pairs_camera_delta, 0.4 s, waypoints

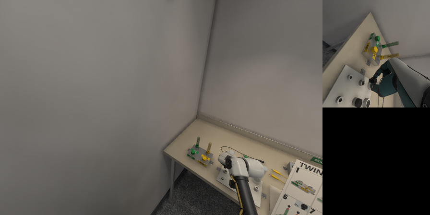R 384 347 708, 39 62 68, -60 -39 70, 6, tips 15 32 124, 16 60 125, 7 44 63, -10 42 57, -21 41 51. Base. Camera 719, 0 -87 -49

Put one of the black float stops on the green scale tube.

position x=-63 y=-77 z=+11 rotation rx=+0.0 ry=-1.4 rz=-1.2 grip=-6 thumb thumb_x=+2 thumb_y=+17 thumb_z=-5 index index_x=+2 index_y=-15 index_z=-6 middle middle_x=+0 middle_y=+1 middle_z=+0 ring ring_x=-1 ring_y=+1 ring_z=-1 little little_x=+0 little_y=+0 little_z=+0 | base forward=+0 left=+0 turn_left=+0.0
